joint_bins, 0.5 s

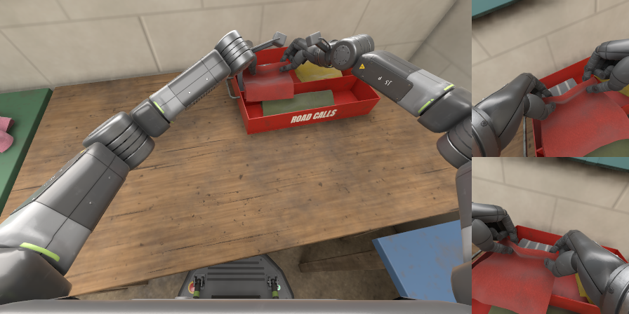R joints 83 38 -80 69 -96 29 -153, 712 -154 893, 18 51 -84, 96 10 27, 0, tips 16 41 122, 16 56 124, 7 45 62, -10 43 56, -22 42 51. L joints 73 4 -59 68 20 -63 70, 698 -59 893, 28 -32 -91, -96 -14 -25, 0, tips 13 -41 123, 16 -55 124, 7 -45 63, -10 -43 56, -22 -42 51. Torso joints 219. Base. Head 0 52. Camera 124 -2 1290, 52 0 -85, 0 -100 0

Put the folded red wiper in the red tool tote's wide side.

120 103 126 91 100 101 157 2 128 128 128 128 128 128 128 128 128 128 128 128 128 128 128 142 110 131 57 154 168 92 0 128 128 128 128 128 128 128 128 128 128 128 128 128 128 128 128 128 128 128 128 128
